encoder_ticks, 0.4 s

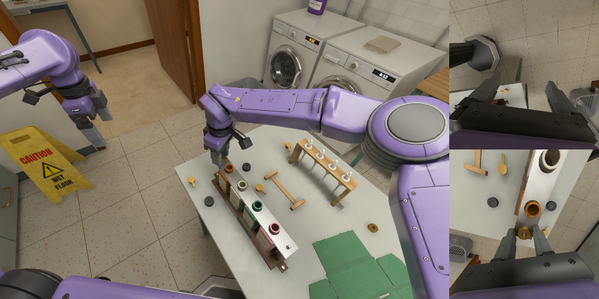R joints 111 -1 65 76 92 86 155, 492 73 150, 0 0 -100, -92 38 0, 36. L joints 153 69 34 103 -35 -110 -11, 464 401 257, 0 0 -100, 94 33 0, 94. Torso joints 800. Base. Camera 125 11 650, 62 8 -78, 13 -99 0
3307,2041,2789,2913,3099,3027,3815,36,3788,2828,2432,3215,1654,793,1922,94,800,0,0,2048

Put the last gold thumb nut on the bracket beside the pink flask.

3321,2042,2795,2911,3104,3043,3808,36,3788,2828,2432,3216,1654,793,1922,94,800,0,0,2048
